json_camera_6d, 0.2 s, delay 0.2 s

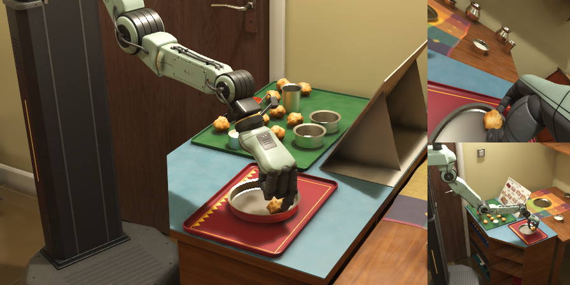R 139 124 1573, 3 90 44, 56 35 -75, 20, tips 19 29 149, 20 84 150, 8 52 81, -13 49 72. Camera 861, -3 -90 -44
{"arm": {"position": [0.139, 0.124, 1.573], "rotation": [0.829, -0.269, 0.489, 0.558, 0.349, -0.753], "gripper": 0.020, "thumb": [0.019, 0.029, 0.149], "index": [0.020, 0.084, 0.150], "middle": [0.008, 0.052, 0.081], "ring": [-0.013, 0.049, 0.072]}}

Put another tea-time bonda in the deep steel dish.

{"arm": {"position": [0.138, 0.089, 1.571], "rotation": [0.829, -0.270, 0.489, 0.558, 0.349, -0.753], "gripper": 0.035, "thumb": [0.019, 0.018, 0.149], "index": [0.020, 0.095, 0.150], "middle": [0.008, 0.052, 0.086], "ring": [-0.013, 0.048, 0.077]}}
